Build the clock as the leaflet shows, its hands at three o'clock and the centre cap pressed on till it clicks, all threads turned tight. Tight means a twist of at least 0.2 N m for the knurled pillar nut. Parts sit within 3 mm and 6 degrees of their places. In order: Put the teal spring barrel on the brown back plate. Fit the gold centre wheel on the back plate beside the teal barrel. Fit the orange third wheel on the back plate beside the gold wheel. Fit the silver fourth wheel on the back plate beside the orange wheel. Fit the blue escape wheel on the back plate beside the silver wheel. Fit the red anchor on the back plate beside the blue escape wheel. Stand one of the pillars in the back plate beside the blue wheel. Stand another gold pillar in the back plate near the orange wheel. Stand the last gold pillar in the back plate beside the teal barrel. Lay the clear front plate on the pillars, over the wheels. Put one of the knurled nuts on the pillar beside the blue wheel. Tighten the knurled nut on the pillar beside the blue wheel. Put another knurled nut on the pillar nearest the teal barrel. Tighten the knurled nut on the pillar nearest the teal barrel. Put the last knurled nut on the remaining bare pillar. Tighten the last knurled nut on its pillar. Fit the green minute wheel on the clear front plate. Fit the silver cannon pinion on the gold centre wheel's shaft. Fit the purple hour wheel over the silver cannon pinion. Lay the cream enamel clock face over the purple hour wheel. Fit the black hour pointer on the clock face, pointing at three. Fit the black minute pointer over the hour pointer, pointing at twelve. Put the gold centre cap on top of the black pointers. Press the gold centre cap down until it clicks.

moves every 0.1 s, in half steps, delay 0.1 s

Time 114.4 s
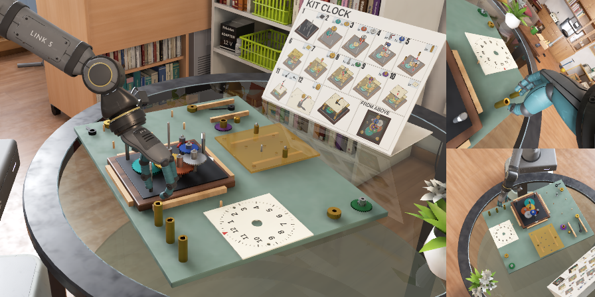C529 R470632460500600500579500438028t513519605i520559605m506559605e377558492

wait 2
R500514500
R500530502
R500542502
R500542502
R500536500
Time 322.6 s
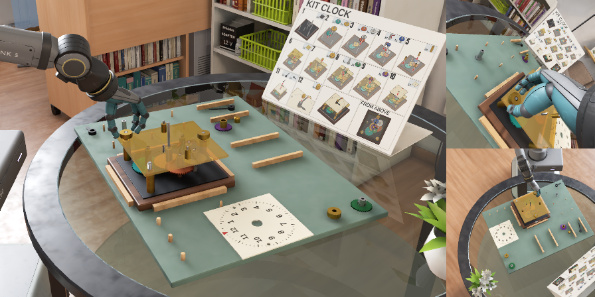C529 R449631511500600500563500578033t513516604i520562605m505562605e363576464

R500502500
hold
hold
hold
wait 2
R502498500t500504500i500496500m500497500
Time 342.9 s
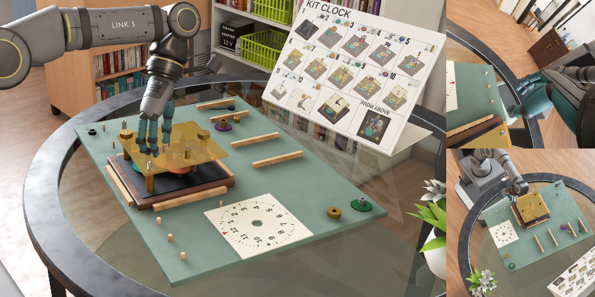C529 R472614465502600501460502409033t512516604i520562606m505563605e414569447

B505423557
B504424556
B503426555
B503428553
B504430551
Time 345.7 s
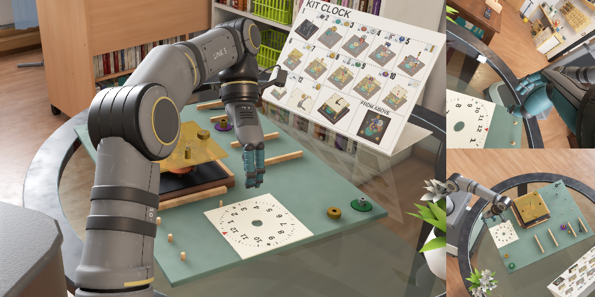C529 R511614444501600502514502401035t512516604i520563605m505563605e473569398

R564528532498460500500
R571532537498454500500
R576534540500452500500
R578536540500450500500
R578536540500450500500
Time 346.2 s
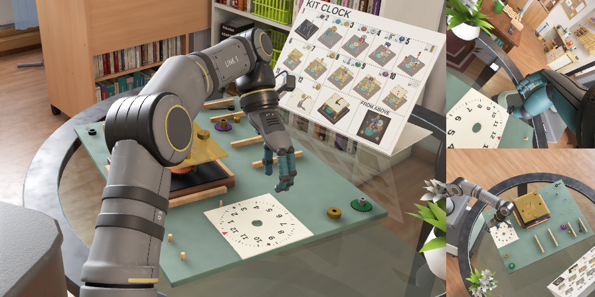C529 R523620451500600501539501408037t512515604i520564605m505564605e477574403

R578536540500452498500
R578534540500452498500
R576534540500452498500
R576534540500450500500
R576534540502452500500
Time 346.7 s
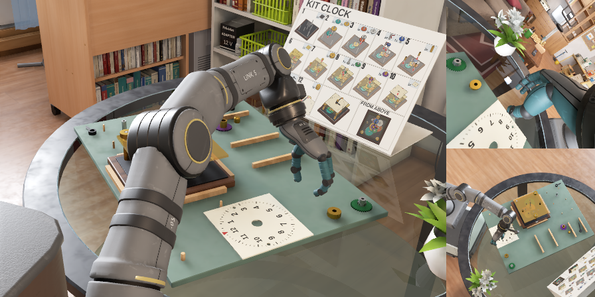C529 R539627459500600500568500427037t512515604i520564606m505564605e482581407

R573534538502454500500
R558534531502464500500
R540534522500474500500
R520524511
R509514505
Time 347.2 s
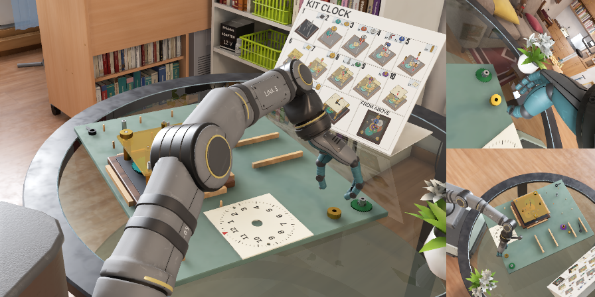C529 R552635466499600499587500450037t512515604i520564606m505564605e489587409

R502504502502498498500
R502500500
hold
hold
hold
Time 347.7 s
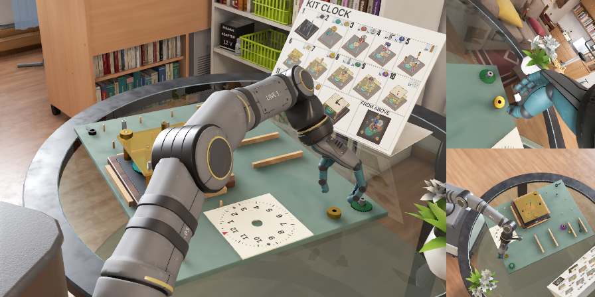C529 R553636467500600500588500453037t512515604i520564606m505564605e489587409

R501518506
R502538510500500502500
R500554514
R502556512
R502550510
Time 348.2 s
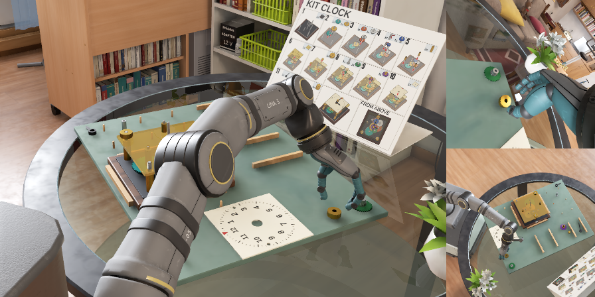C529 R553643468500600500588500453037t512515604i520564606m505564605e489590411

R501544506
R500528502
hold
hold
hold
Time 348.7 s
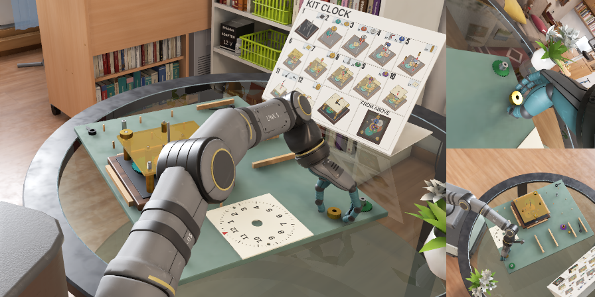C529 R554650469500600500588500453037t512515604i520564606m505564605e490594412

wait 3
Rt500505501i500495500m500495500
hold
Ri500494500m500495500
Rt500505500i500494500m500495500
Rt500506500i500494500m500495500
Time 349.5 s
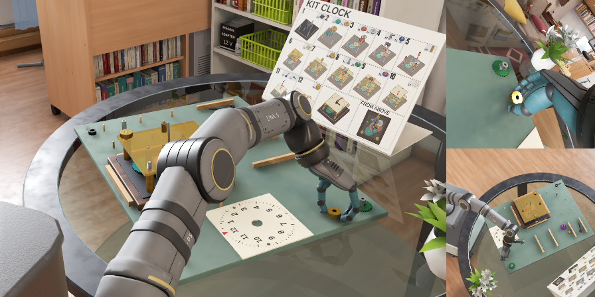C529 R554650469500600500588500453027t512519605i520559606m505559605e490594412

Ri500494500m500495500
Rt500501500m500495500
Rt500503499i499498499m500499500
Rt501508498i499496499m500498499
Rt501513496i499495498m500497498
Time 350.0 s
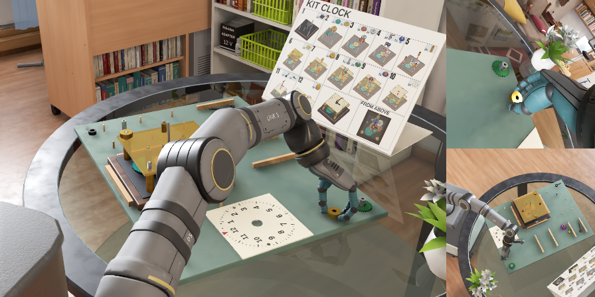C529 R554650469500600500588500453021t512521605i520555606m505555606e490594412

R500496500t501513496i499494498m500496498
R500488500i499493498m500495498
R500478500t502511497
R502470498
R488462500
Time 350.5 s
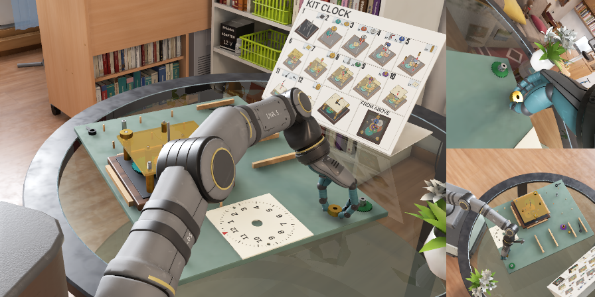C529 R553648470500600500588500453019t512523604i520555606m505555605e490593412

R464456504500498500500
R431456510500496500500
R399460513500494500500
R379466514500494500500
R367470514500492500500
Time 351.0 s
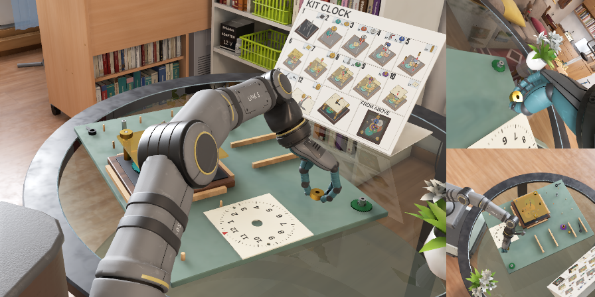C529 R539639471500600500589500455019t513523604i520555606m505555605e481584410

R365472514498492500500
R365472514498492500500
R365472516498494500500
R365472516500494502500
R365472516500492502500
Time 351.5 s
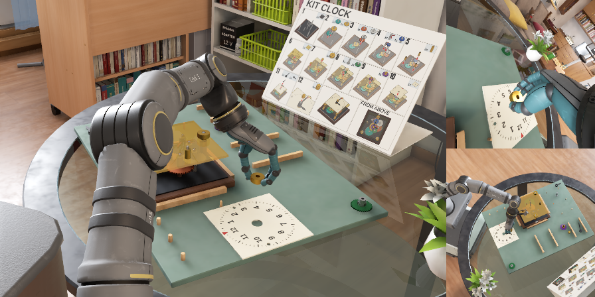C529 R510633475500600500592500460019t513523604i520555606m505555605e468578406

R365472514500492502500
R367472516500492500500
R367472516498492500500
R367474516498492500500
R368474514
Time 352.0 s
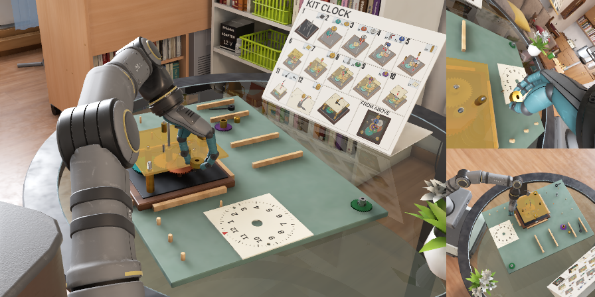C529 R482627478500600500594500466019t513523604i520555606m505555605e458579406

R387482513500494502500
R415498510
R448508507500496502500
hold
hold
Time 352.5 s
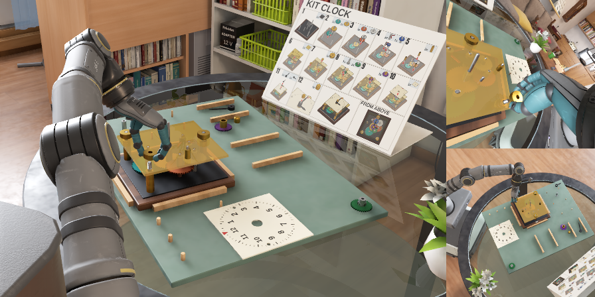C529 R465626480500600500595500468019t513523604i520555606m505555605e453585408

R500500500
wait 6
R502506502
R505514505
R505518505
R505518503
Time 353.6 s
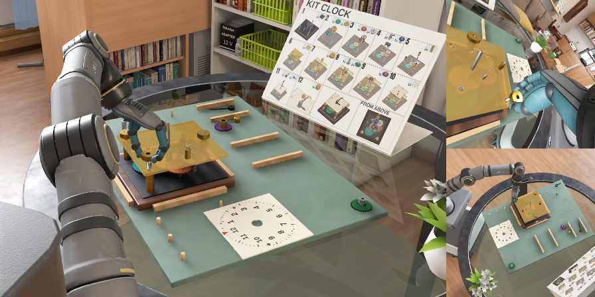C529 R464628480500600500595500469019t513523604i520555606m505555605e452587409

R502516500
R500514500
R500508500
hold
hold
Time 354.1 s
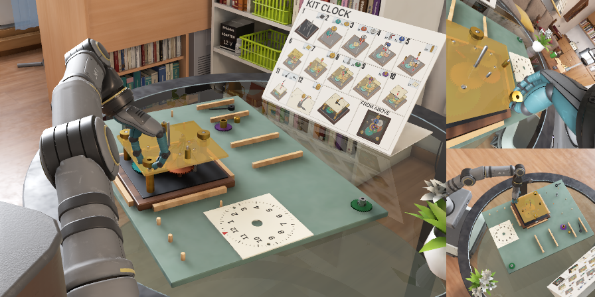C529 R465631481500600500595500469019t513523604i520555606m505555605e452587409

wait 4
Rt500505499i499496499m500497499
Rt499500500i500499500m500499500
R502500500500500500500t500499500i500501500m500501500
R500500500500494498500t500499500i500502500m500502500
R500500500500460498500t500498500i500503500m500503500
R502498500500422500500t500497500i500503500m500503500
R502498498500390500500t500495500i500506500m500506500
R502498498500376500500t500496500m500504500
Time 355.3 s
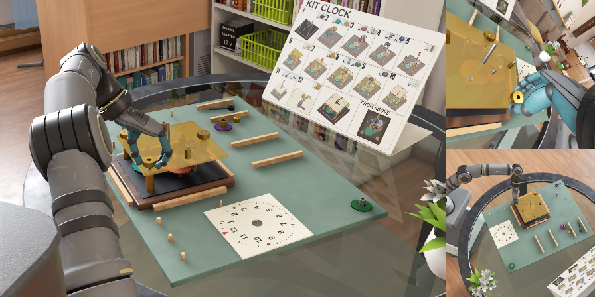C529 R465631481500600500600500503028t512519604i521559606m505559605e451575401

R500498498500370500500i499503500
R500498498500370502500
R500498498500370502500
R500498498502370502500
R502498500502376502500
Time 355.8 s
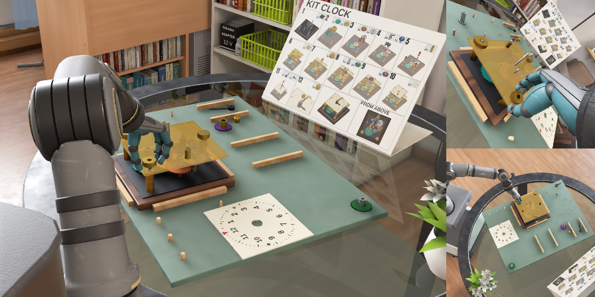C529 R464631480500600499557501582033t512516604i520562606m505562605e462560384

R502496500502384502500
R504496501502390500500
R504496501502392500500
R505496503502390502500
R505496503503384504500
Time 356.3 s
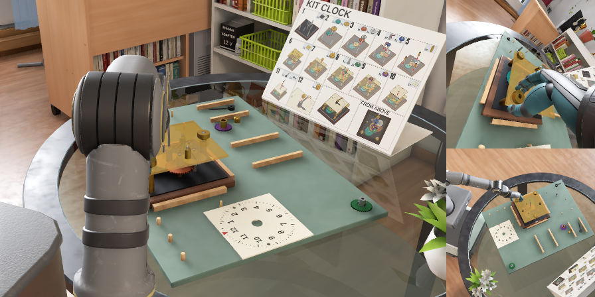C529 R464631480502600499478501598033t512516604i520562606m505562605e475559382

R503496504501378504500
R503494504501372504500
R503494504501370504500
R502496502501368504500
R504498501499372504500
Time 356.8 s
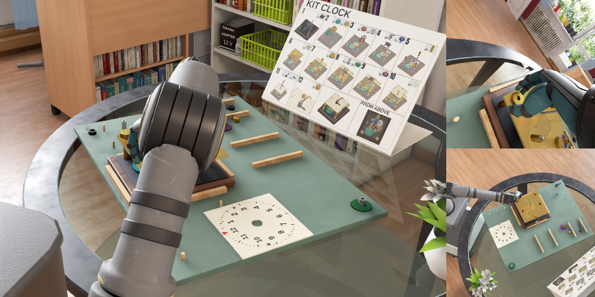C529 R464631481501600501410501543033t512516604i520562606m505562605e489570395

R504500499498388502500
R506502501498404502500
R504500499498418500500
R502502498498442500500
R501502496498468500500
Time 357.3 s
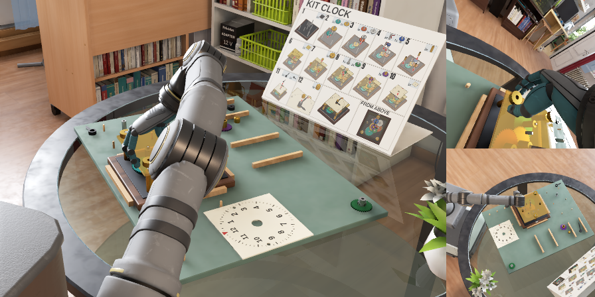C529 R464631481500600501402500478033t512516604i520562606m505562605e487588410

hold
hold
hold
R502498500
hold
hold
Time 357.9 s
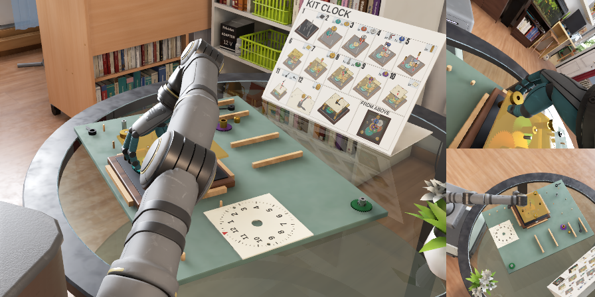C529 R465631481500600500405500470033t512516604i520562606m505562605e484595414

hold
R500498502t500506500i500494500m500495500
hold
Ri500494500m500495500
R500500502t500505500i500493500m500495500
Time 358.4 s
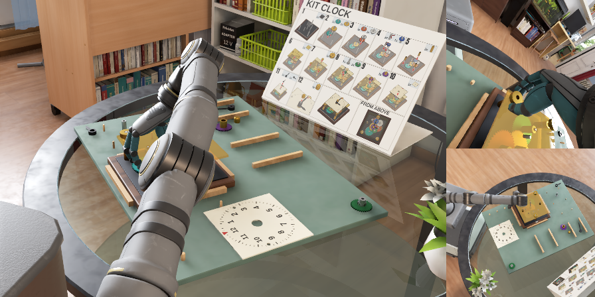C529 R465631481500600500405500470024t512521605i520557606m505557605e483596415

Rt500499500i500493500m500495500
R500500500500504500500i500498499m500495500
R500498502500522500500t500505498i500496498m500499499
R502498500500544500500t501514497i499494498m500497498
R502498500500562500500t502520494i499491497m499495497
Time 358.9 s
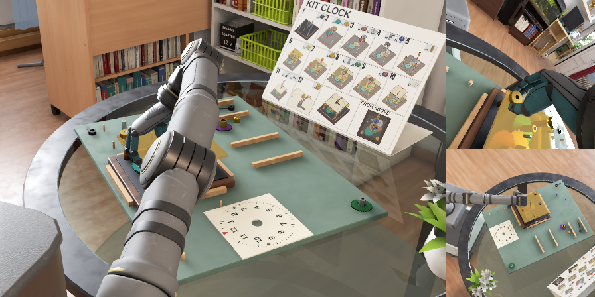C529 R464631481500600500402500479020t512522604i521554605m506554605e486591412

R502498498500576500500i498490497m499494498
R500498500500596500500i498489497
R500498500500614500500
R500498500500626500500t503518495
R500498498502630500500
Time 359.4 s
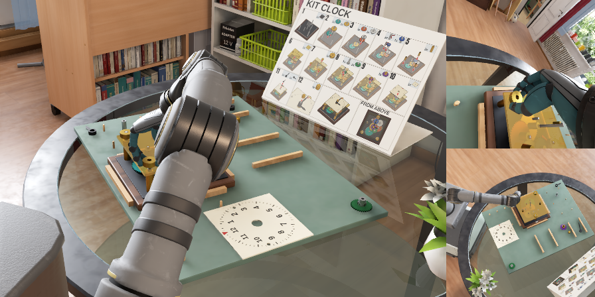C529 R464631481500600499408501539018t511522604i521553606m505552605e490574399

R502498498502630500500
R502500498502628500500
R500500500502622500500
R498498500502616500500
R498498500500612500500
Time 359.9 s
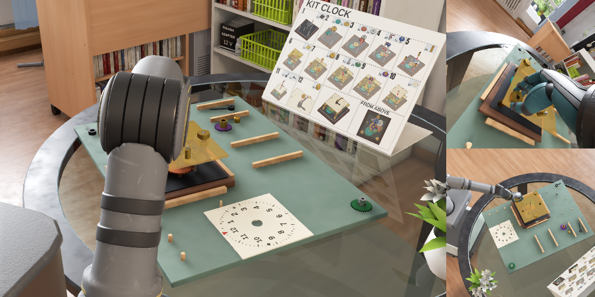C529 R465631481500600499484501599018t510523604i521553606m504554605e474559382

R498498500500610500500t506517494
R498498502502616498500
R498498502502622498500t506517495i498489496m501493497
R498498502501628496500
R498498502501632496500
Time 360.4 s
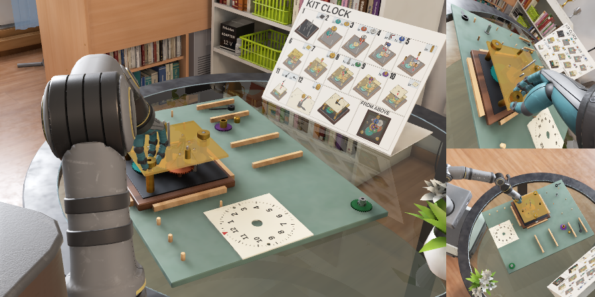C529 R465631481498600500564502577018t511523604i521553606m505554605e461561385

R498498502499632496500
R498498502499632496500
R498498502499626496500t506518495i497490497
R498498502500620498500
R498498502498604498500t507519494
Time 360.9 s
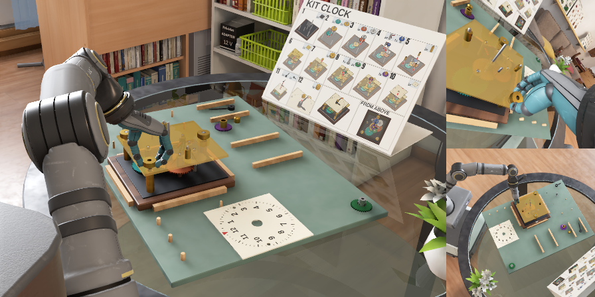C529 R465631481499600501600501494018t511523604i520553605m506554605e451577402

R498498500498568498500
hold
hold
hold
Rt506517495
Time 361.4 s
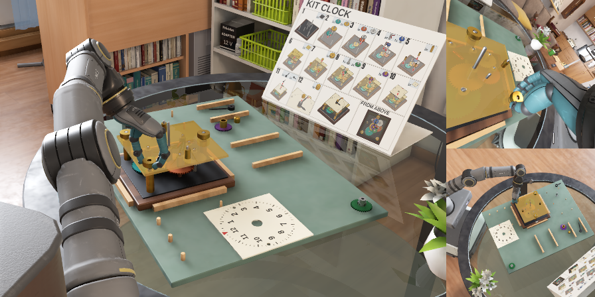C529 R465631481500600500594500465018t512524604i520554606m506555605e452589410

Rt505515495
Rt502507499i499495499m500497499
R500498500500500500500t499500500i500501500m500501500
Rt500499500i500501500
R500500500t500499500i500502500m500502500
R500500500t501498500i500502500m500502500
Rt501496500i500504500m500504500
Rt501494500i500507499m500506500
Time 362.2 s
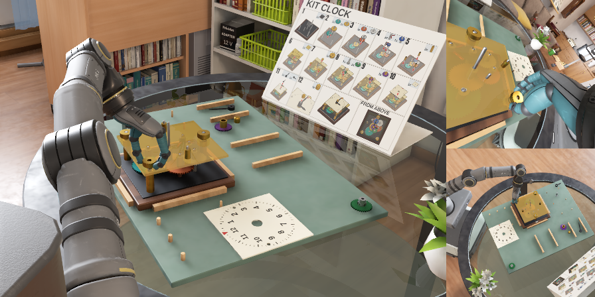C529 R465631481500600500594500465024t512521604i520557606m506558605e452589410

Rt500496500i500505499
Rt500498500m500502500
hold
hold
R502500500500498500500
R502500500500474500500
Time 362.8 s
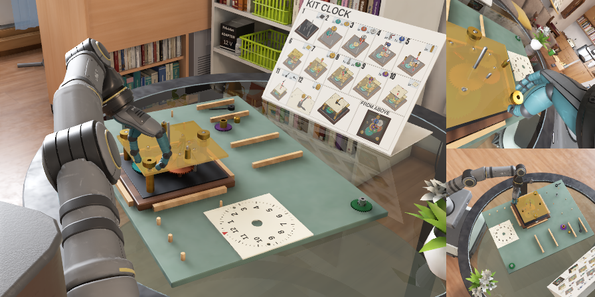C529 R465631481500600500594500465033t512517604i520563605m506563605e452589410

R502500500500442500500
R500498500500410500500
R500498498500388500500
R500498498500376500500
R500498498500370500500
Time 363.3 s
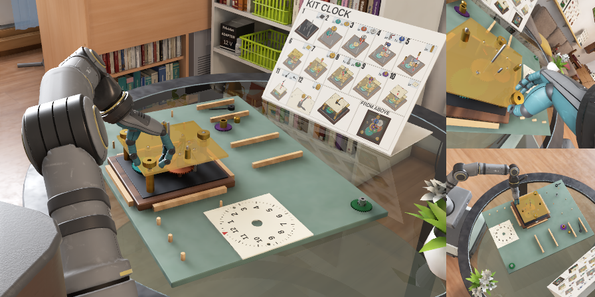C529 R465631481500600500599500515033t512517604i520563605m506562605e451575400

R500498498500370500500
R500498498500370500500
R500498498500372502500
R502498498502378502500
R504496499502382502500
